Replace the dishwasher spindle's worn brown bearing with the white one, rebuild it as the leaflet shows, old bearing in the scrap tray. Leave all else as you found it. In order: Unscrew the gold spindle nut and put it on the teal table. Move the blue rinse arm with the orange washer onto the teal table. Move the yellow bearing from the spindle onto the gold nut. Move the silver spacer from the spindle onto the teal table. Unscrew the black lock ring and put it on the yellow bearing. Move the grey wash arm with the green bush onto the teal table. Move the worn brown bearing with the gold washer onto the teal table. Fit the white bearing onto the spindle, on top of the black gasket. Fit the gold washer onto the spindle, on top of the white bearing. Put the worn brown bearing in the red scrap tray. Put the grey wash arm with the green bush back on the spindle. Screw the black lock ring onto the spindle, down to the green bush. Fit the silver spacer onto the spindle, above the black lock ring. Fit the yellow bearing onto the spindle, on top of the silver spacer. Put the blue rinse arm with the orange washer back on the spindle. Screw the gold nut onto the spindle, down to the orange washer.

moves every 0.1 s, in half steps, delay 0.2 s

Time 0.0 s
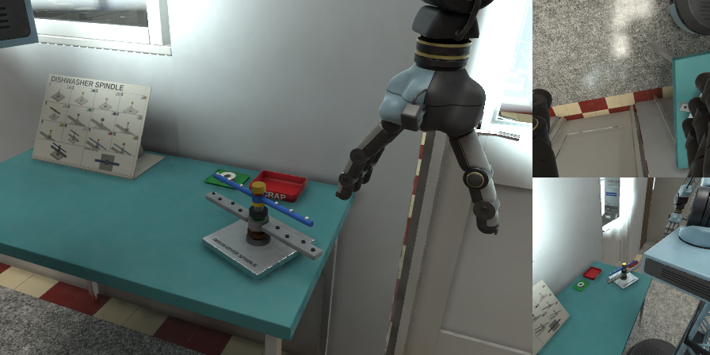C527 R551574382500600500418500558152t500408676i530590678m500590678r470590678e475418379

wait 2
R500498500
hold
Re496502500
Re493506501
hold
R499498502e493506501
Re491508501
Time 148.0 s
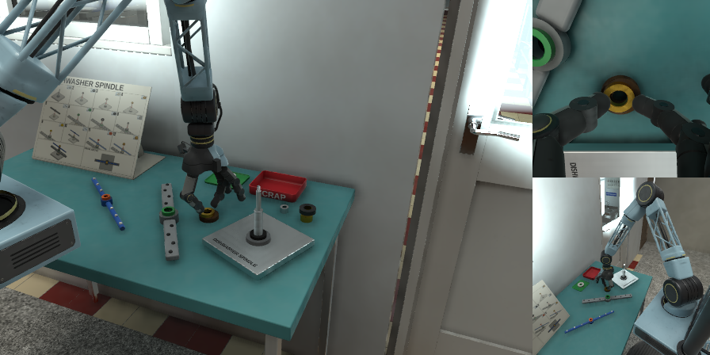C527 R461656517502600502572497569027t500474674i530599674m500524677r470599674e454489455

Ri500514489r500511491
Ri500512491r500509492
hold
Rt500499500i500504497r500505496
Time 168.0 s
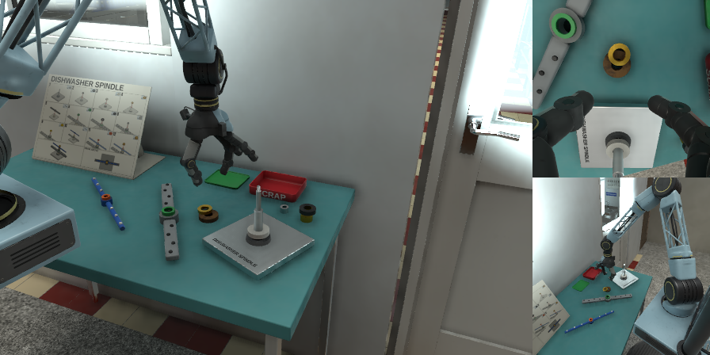C527 R463633516502600502574498567062t500456676i530622659m500541678r470624657e447477437

R485546511503510499500
R488528508
R496514505
hold
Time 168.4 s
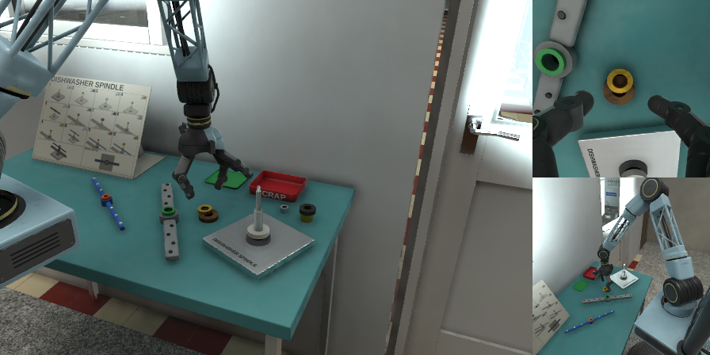C527 R458645520502600501582498558062t500456676i530622659m500541678r470624657e448482451

R500500500
Re504502495
hold
hold
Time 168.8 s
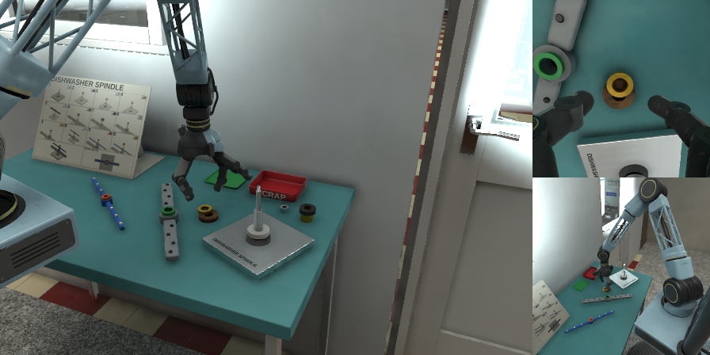C527 R458646521502600502581497558062t500456676i530622659m500541678r470624657e449483453

hold
R500508500
R500518500
R500534500
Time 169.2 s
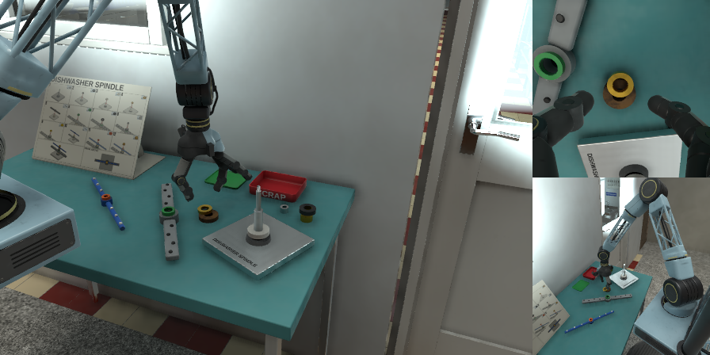C527 R458646521502600502581497558062t500456676i530622659m500541678r470624657e449483452

R500544500
R500548500
R500544500
R498532499
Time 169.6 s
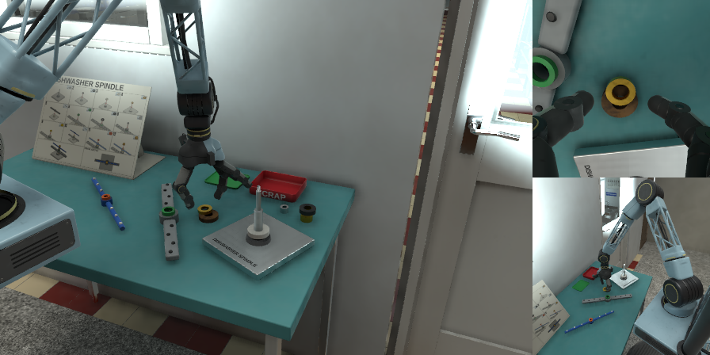C527 R458654521502600502581497558062t500456676i530622659m500541678r470624657e451487456

R499522497
R500510500
hold
hold
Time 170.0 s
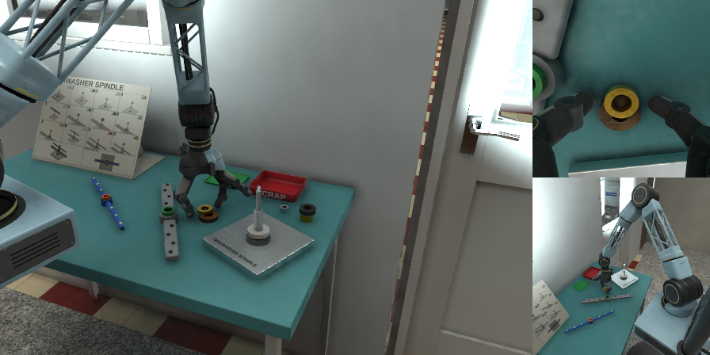C527 R458660521502600502581497558062t500456676i530622659m500541678r470624657e453490461

hold
Rt500504500i500502498m500497500
R500500500500498500500t500505500m500495500
Rt500505500
R500500500500500500500t500505500i500503497m500495500e505502498
Rt500505500m500495500e505502498
Rt500505500m500495500
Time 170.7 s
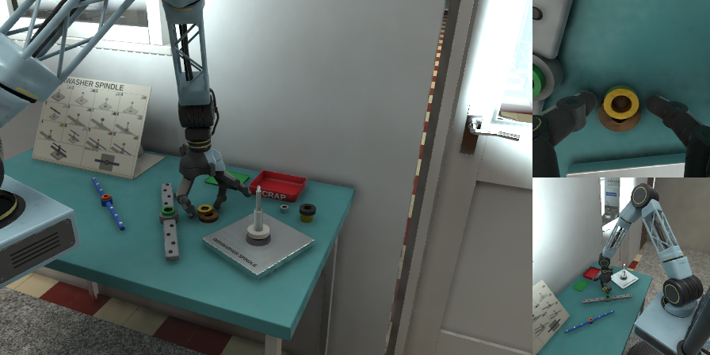C527 R458660521502600502581497559055t500460676i530621660m500538678r470624657e453491462

Rt500505500m500495500
Rt500505500m500495500
Rt500505500m500495500
Rt500505500m500495500
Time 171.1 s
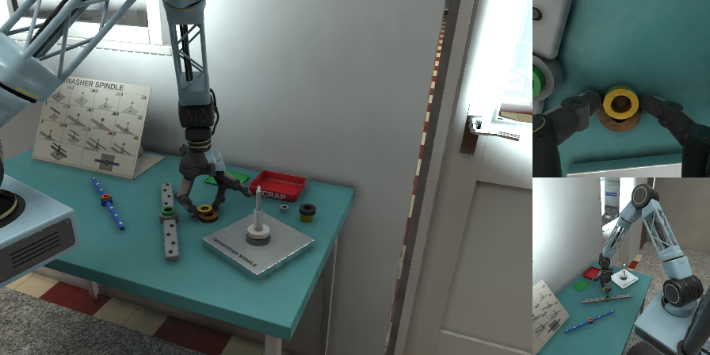C527 R458660521502600502581497558044t500465676i530621661m500532678r470624657e453491461

Rt500505500m500495500
R500498500t500502499m500496499r500500501
R500494500t500505498i500501499m500492497r500497503
R500488500t500508497i500497503m500487495r500493506
R500476500i500493505m500488496r500493506
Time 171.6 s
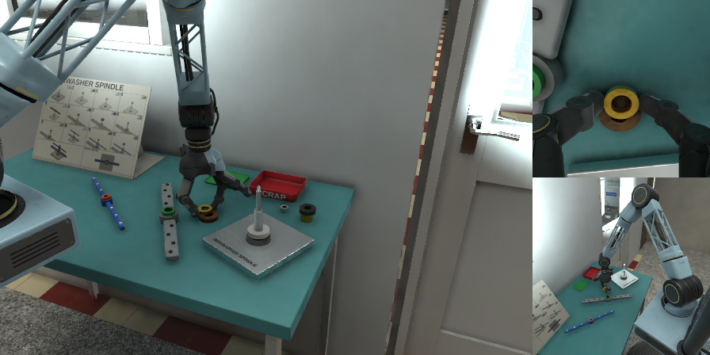C527 R458660521502600502581497558036t500469676i530621661m500529679r470624657e453491461

R500468500t500509498i500492506m500488497r500492506
R499466502i500492506r500492506
R500474500i500492505r500492506
Rt500508498i500493504r500492505
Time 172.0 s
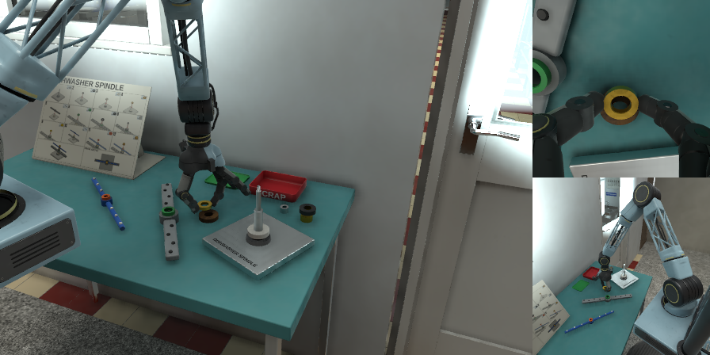C527 R458656521502600502581497558034t500470676i530614666m500527678r470618663e452488458

Ri500497502m500487496r500492505
Ri500495503r500492505
Ri500494503r500492505
R500498500i500497502r500492504
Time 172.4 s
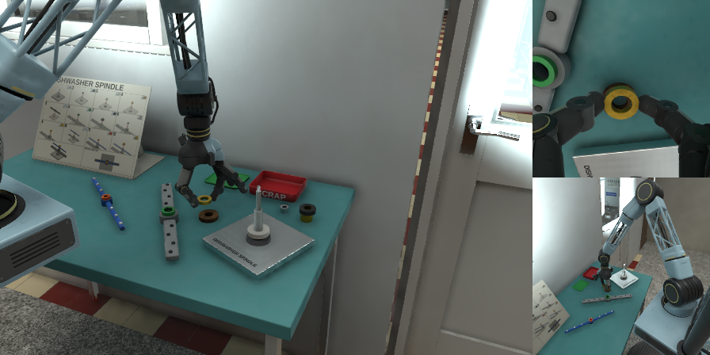C527 R458653521502600502581497558034t500470676i530606671m500528678r470608670e451487456

Ri500497501
R500496500i500497501
R504490495i500498501r500496501
R511480489i500497501
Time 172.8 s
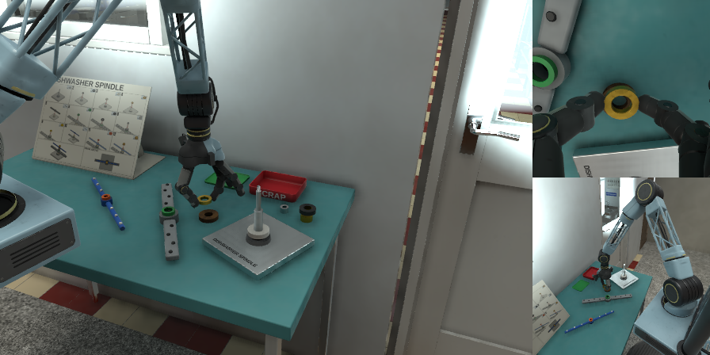C527 R458653521502600502581497558034t500470676i530602673m500528678r470598675e451487456

R525462478500498500500i500496501
R536446466i500497501e499474432
R548432453500496500500i500497501e496468413
R554426445500492500500e492468407
